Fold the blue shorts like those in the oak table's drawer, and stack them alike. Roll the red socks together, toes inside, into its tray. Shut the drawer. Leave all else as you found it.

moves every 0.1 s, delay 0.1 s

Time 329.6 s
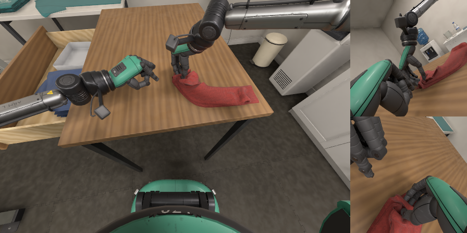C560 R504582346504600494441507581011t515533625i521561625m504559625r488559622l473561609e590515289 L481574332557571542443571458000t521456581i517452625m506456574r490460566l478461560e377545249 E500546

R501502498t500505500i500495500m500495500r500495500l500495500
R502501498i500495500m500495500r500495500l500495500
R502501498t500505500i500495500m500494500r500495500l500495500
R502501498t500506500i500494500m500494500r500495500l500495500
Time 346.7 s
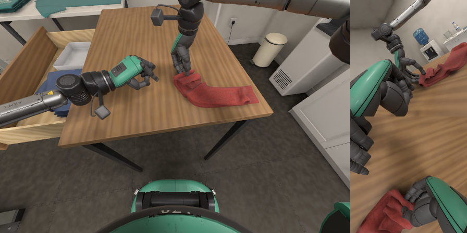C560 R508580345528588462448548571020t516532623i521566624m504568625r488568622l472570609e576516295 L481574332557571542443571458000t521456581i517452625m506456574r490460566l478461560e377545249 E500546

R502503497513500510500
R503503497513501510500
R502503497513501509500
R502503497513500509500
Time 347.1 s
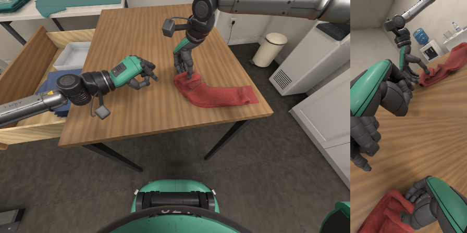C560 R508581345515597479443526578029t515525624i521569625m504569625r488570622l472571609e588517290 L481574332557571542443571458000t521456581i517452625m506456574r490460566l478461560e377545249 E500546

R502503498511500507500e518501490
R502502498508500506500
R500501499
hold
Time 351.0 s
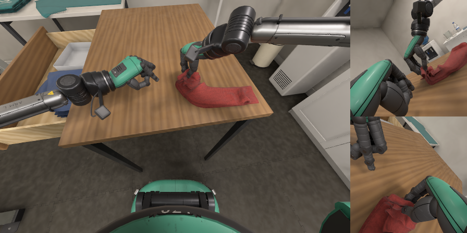C560 R509577342491599514442483580001t515537625i522552626m505553628r487547622l472549609e606520279 L481574332557571542443571458000t521456581i517452625m506456574r490460566l478461560e377545249 E500546

R503495493511500508500
R504496493511500508500
R503497493510500507500
R503498494507500505500
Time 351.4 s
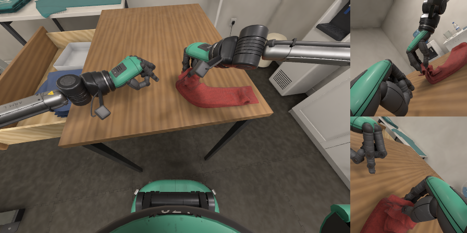C560 R510574340480594528445465576000t515537625i522552626m505553628r487547622l472549609e612526273 L481575332557571542443571458000t521456581i517452625m506456574r490460566l478461560e377545249 E500546

R501499497504500503500
hold
hold
hold
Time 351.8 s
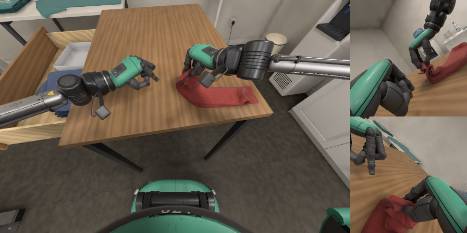C560 R510574339476591533446459574000t515537625i522552626m505553628r487547622l472549609e613528271 L481575332557571542443571458000t521456581i517452625m506456574r490460566l478461560e377545249 E500546

R500500499
hold
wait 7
R501500499502500501500
R501500498503500502500
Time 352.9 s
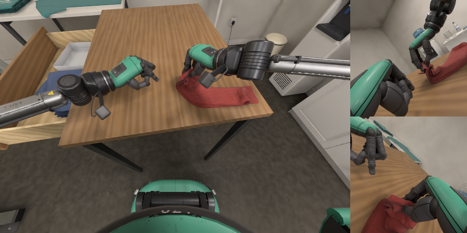C560 R510574339476591534446459573000t515537625i522552626m505553628r487547622l472549609e614528271 L481575332557571542443571458000t521456581i517452625m506456574r490460566l478461560e377545249 E500546

R502501496505500504500
R502501495506500505500
R503502495507500505500
R503501495508500505500
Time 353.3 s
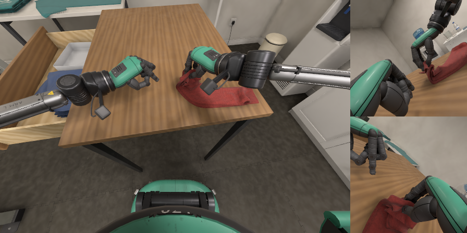C560 R511574338471587539449451571000t515537625i522553626m505553628r487547622l472549609e616532267 L481575332557571542443571458000t521456581i517452625m506456574r490460566l478461560e377545249 E500546

R503502494508500505500i497476487
R503503494508500505500
R503503494508500505500
R504504494508500506500
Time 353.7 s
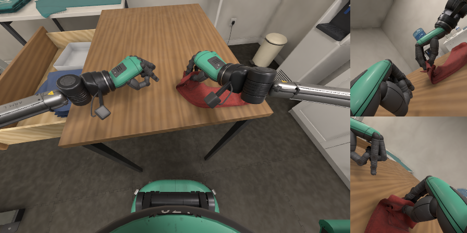C560 R512574336465580548453440565000t515538625i522553626m505553628r487547622l472549609e619538262 L481575332557571542443571458000t521456581i517452625m506456574r490460566l478461560e377545249 E500546

R504504495508500506500
R504506495508500505500
R503507494507500505500
R503508494507500505500
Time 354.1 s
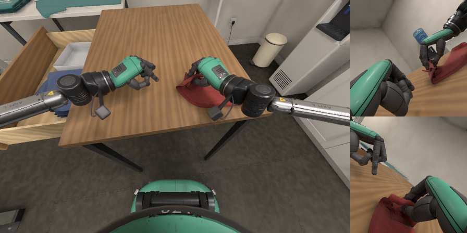C560 R513576334459571557458430558000t515538624i522553626m505553628r487547622l472549609e620544257 L481575332557571542443571458000t521456581i517452625m506456574r490460566l478461560e377545249 E500546

R502509496505500504500
R502510497504500502500
Re500502500
R501503499
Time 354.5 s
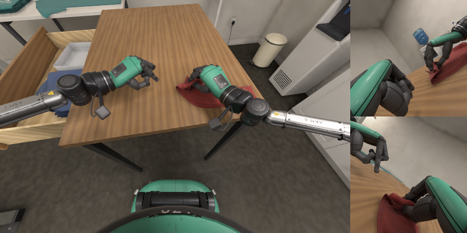C560 R514579333456566561461424553000t515538624i522554626m505553628r487547622l472549609e620547255 L481575332557571542443571458000t521456581i517452625m506456574r490460566l478461560e377545249 E500546

R500501500
hold
hold
hold
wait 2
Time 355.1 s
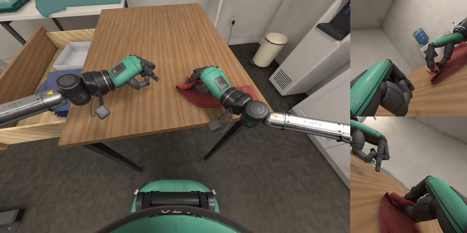C560 R514579332456565561461424553000t515538624i522554626m505553628r487547622l472549609e621546255 L481574332557571542443571458000t521456581i517452625m506456574r490460566l478461560e377545249 E500546

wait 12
R500499501t506541476i497476487m500483490r500501500
R499498501t504528486i498486493m500492494r499507500l498506501
R499497501t501503497i499506499m499509499r499516500l498514501
R499497501t500486500i500517500m499515498r500517500l500521500
R499496502t500482501i500515499m499514499r500517500
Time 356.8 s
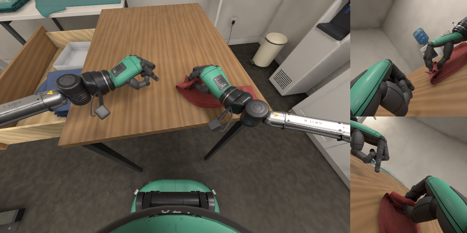C560 R513578333456566561461425553016t515534623i521565626m504564626r487563622l471566610e620546255 L481574332557571542443571458000t521456581i517452625m506456574r490460566l478461560e377545249 E500546

R499496501t500482501i500512499m500511498r501510500l501508499
R499496501t500492500i500503499m500504499l501504500
R500496501
R499496501t500497501i500499501
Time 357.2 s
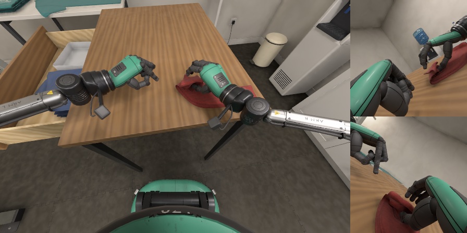C560 R513577333456566561461425553033t515523624i521571625m504571625r487571622l472572610e620546256 L481574332557571542443571458000t521456581i517452625m506456574r490460566l478461560e377545249 E500546

R499496501i500499501
R499497501t500500501
R500497501t500502500
hold
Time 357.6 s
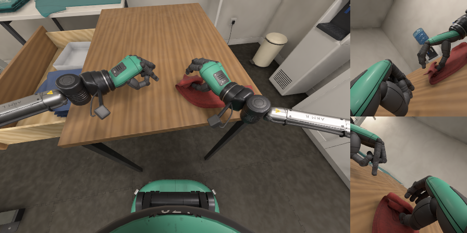C560 R513576334456566561461425553034t515522625i521571626m504571625r488571622l473573610e620545256 L481574332557571542443571458000t521456581i517452625m506456574r490460566l478461560e377545249 E500546

R500498500
hold
hold
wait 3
R501499498499500500500t500498500i500502500m500502500r500502500l500502500
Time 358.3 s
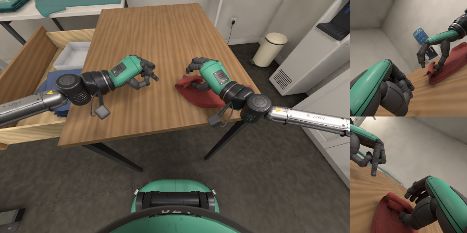C560 R513575334456566561461425553033t515523624i521571626m504571625r488571622l473573610e620545256 L481574332557571542443571458000t521456581i517452625m506456574r490460566l478461560e377545249 E500546

R501498497497500499500
R502497496496500497500
R503496495495500496500
R504494496494500495500
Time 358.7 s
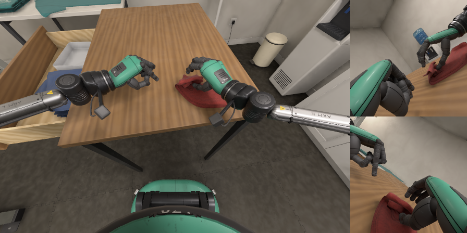C560 R514575332458570558459429557036t515521624i521572626m504573625r487573622l473574610e621542256 L481574332557571542443571458000t521456581i517452625m506456574r490460566l478461560e377545249 E500546

R503493496492500495500
R501493497491500494500
R500493499490500494500
R499492501490500493500
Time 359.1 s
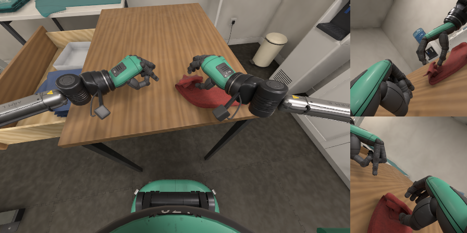C560 R515572331465581548453441565036t515521624i521572626m504573625r487573622l473574610e621537257 L481574332557571542443571458000t521456581i517452625m506456574r490460566l478461560e377545249 E500546

R498491502489500493500e496479512
R498491501489500493500e494478513
R498491501489500493500
R499493502488500492500
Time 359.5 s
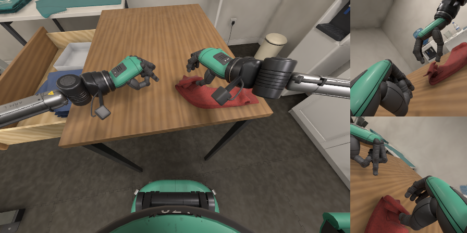C560 R515570332474590535447456573036t515521624i521572626m504573625r487573622l473574610e619529262 L481575332557571542443571458000t521456581i517452625m506456574r490460566l478461560e377545249 E500546

R498492502488500492500
R497494502489500492500
R497495502489500492500
R497497503489500492500
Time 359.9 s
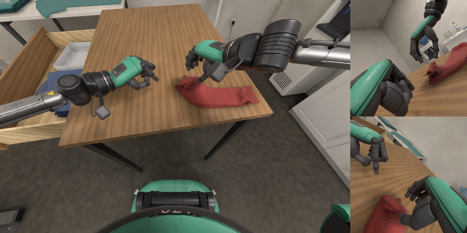C560 R514568332484596523443472578036t515521624i521572626m504573625r487573622l473574610e615523268 L481575332557571542443571458000t521456581i517452625m506456574r490460566l478461560e377545249 E500546

R497498504488500493500
R496499504488500493500
R496499505489500492500e483487517
R495499506489500492500e482487517
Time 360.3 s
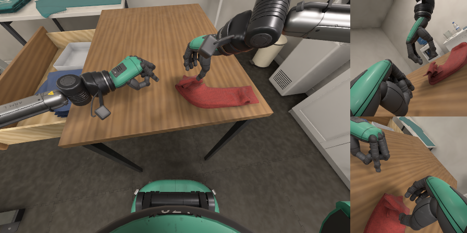C560 R513568333495600507441492581036t515521624i521572626m504573625r487573622l473574610e609518275 L481574332557571542443571458000t521456581i517452625m506456574r490460566l478461560e377545249 E500546

R494500507489500492500e479488518
R494499508489500492500
R494500508489500492500
R494500508489500493500
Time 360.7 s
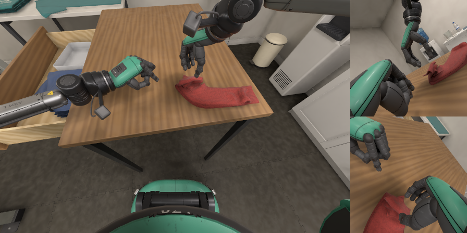C560 R512568336507599491442511581036t515521624i521572626m504573625r487573622l473574610e600514282 L481574332557571542443571458000t521456581i517452625m506456574r490460566l478461560e377545249 E500546

R493500509489500493500
R493500509489499492500
R494500508490499492500
R494501507490500492500
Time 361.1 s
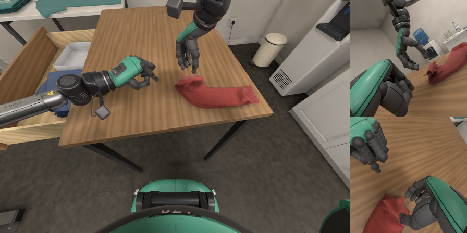C560 R509568339519595474444532576036t515521624i521572626m504573625r488573622l473574610e589512289 L481575332557571542443571458000t521456581i517452625m506456574r490460566l478461560e377545249 E500546

R495501507489500492500
R495502507489500492500
R495503508489500493500
R494505507490500493500
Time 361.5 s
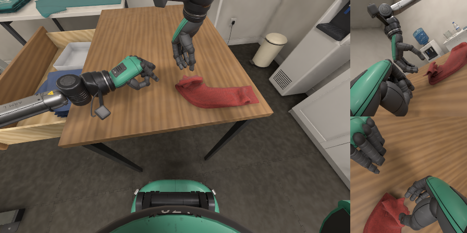C560 R507569342529587460449549570036t515521624i521572626m504573625r488573622l473574610e577513294 L481574332557571542443570458000t521456581i517452625m506456574r490460566l478461560e377545249 E500546

R495508507490500492500
R495510506489500492500
R496511506489500492500
R497511504490500493500
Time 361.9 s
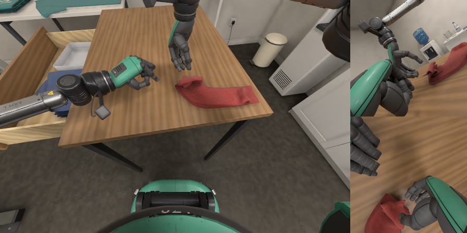C560 R506572343537578449454563563036t515521624i521572626m504573625r488573622l473574610e564516298 L481574332557571542443570458000t521456581i517452625m506456574r490460566l478461560e377545249 E500546

R498512502491500493500
R499514500492500494500
R501514499493500494500
R503510496494500495500
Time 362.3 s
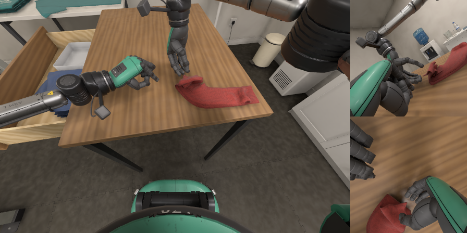C560 R506578343543567440461574554036t515521624i521572626m504573625r488573622l473574610e553521299 L481574332557571542443571458000t521456581i517452625m506456574r490460566l478461560e377545249 E500546

R505505494494500496500e491501500
R506501492496499497500e500498500
R507500491497500498500
R505501493498500499500m500501501
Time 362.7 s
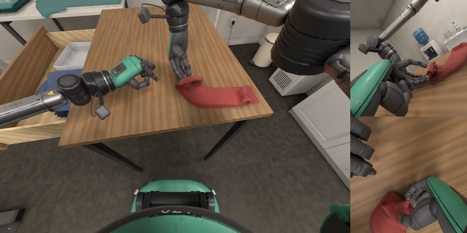C560 R508578340547561436464579549036t515521624i521572626m504572625r488573622l473574610e552521299 L481574332557571542443571458000t521456581i517452625m506456574r490460566l478461560e377545249 E500546

hold
hold
hold
Rt500505500i500494500m500496500r500494500l500496500
R500501499501500500500
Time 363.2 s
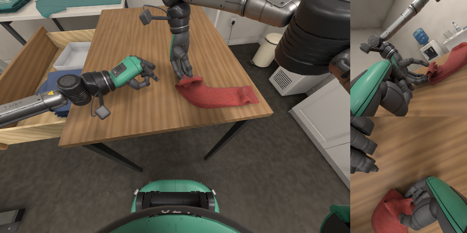C560 R509579340547561436464580549031t515523624i521569626m504569625r487570622l473572610e553521299 L481574332557571542443571458000t521456581i517452625m506456574r490460566l478461560e377545249 E500546

R500502499t500505500i500493500m500495500r500494500
R501501499t500504500i500493500m500495500r500494500l500495500
R501502499501500501500t500504500i500493500m500495500r500494500
Rt500504500i500493500m500495500r500494499l500495500
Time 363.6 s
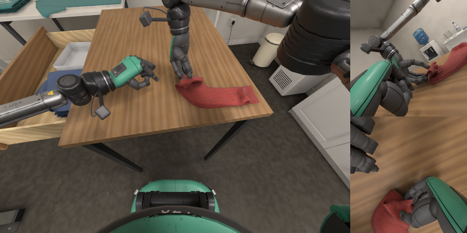C560 R509580339547562436464579550020t515528624i521562626m504563625r487563622l473568610e555521299 L481574332557571542443571458000t521456581i517452625m506456574r490460566l478461560e377545249 E500546

R501501499501500501500t500504500i500493499m500495500r500494499l500494500
R501501499t500504500i500493499m500495500r500494500l500494500
R501501499t500505500i500494500m500495500l500494500
R500502498501500501500t500505500i500495500m500495500r500495500l500494500
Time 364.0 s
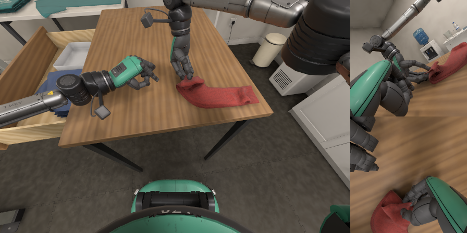C560 R509580339546563437463578551006t515534625i521553626m504557625r487555622l473560610e556521299 L481574332557571542443571458000t521456581i517452625m506456574r490460566l478461560e377545249 E500546

Rt500505500i500495500m500495500r500494500l500494500
R501501499501500501500t500505500i500494499m500495500l500494499
R501501499t499506500m500495500r500495500l500494499
R501502499501500500500t499507500m500494500r500496500l500494500
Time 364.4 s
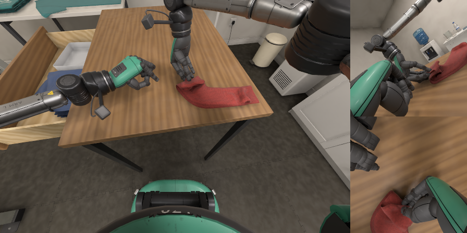C560 R509581339545564438462577551000t515535626i522549625m504552626r487549622l473552609e558521299 L481574332557571542443571458000t521456581i517452625m506456574r490460566l478461560e377545249 E500546

Rt500506498m500498499
Rt502523492i498489496m500494497
Rt504538482i497481491m501489494
Rt507548473i496475487m501486493
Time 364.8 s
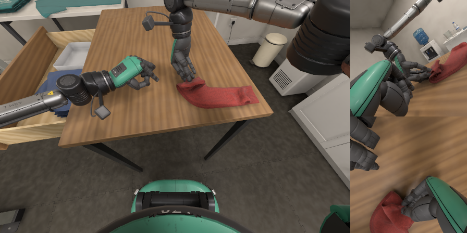C560 R509581339545564438462577552000t515536626i521549625m504551626r487547622l473549610e558521299 L481574332557571542443571458000t521456581i517452625m506456574r490460566l478461560e377545249 E500546

Rm501486492
hold
hold
R500498499502500502500
R501497499505500504500
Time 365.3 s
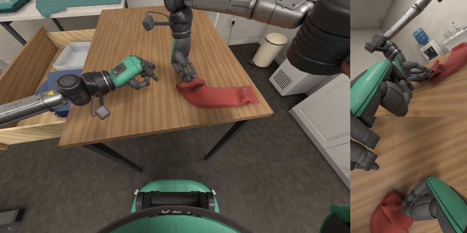C560 R509581339545564438462577552000t515536626i522549625m506551627r487547622l473549610e559521299 L481574332557571542443571458000t521456581i517452625m506456574r490460566l478461560e377545249 E500546

R502494498508500506500
R502494497510500507500
R503493496512500508500
R503493496513500509500e535489490
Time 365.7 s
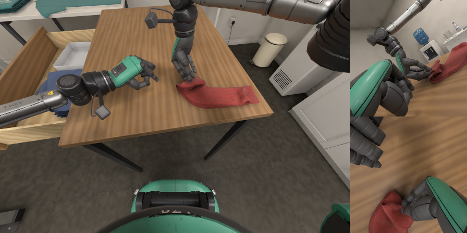C560 R510580338538577448455564562000t515536626i522549625m506552627r487547622l473549610e570518297 L481574332557571542443571458000t521456581i517452625m506456574r490460566l478461560e377545249 E500546

R503493496514500510500
R503493495513500510500
R503494495513499510500
R504494495513499510500
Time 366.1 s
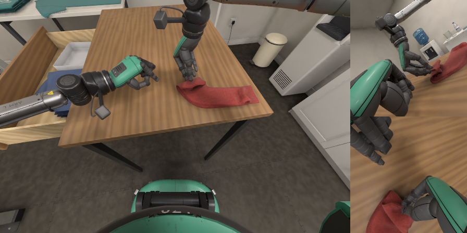C560 R510577337528588462448547571000t515537626i522549625m506552627r487547622l473549610e584515292 L481574332557571542443571458000t521456581i517452625m506456574r490460566l478461560e377545249 E500546

R504495495513498510500
R504495495512498510500
R504496494512498510500
R505496494512498509500
